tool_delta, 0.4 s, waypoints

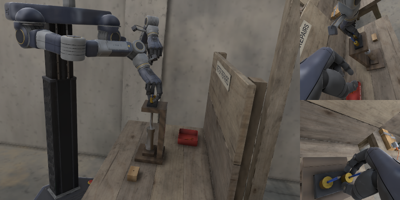R 34 333 1094, 0 100 0, 71 0 -71, 22, tips 15 28 124, 24 65 125, 6 65 125, -9 40 58, -22 40 53. L 18 209 1352, 0 100 0, -21 0 98, 6, tips 15 -32 124, 15 -61 125, 6 -44 74, -9 -40 66, -22 -39 59. Base. Camera 642, 2 30 95, 100 -6 0

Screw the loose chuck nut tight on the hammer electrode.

R500498500500501410501t500499500i500501500m500500500r499500504l500500502 L499500500500500500500t500499500i500500500m500500500r500500500l500500500 B500500500
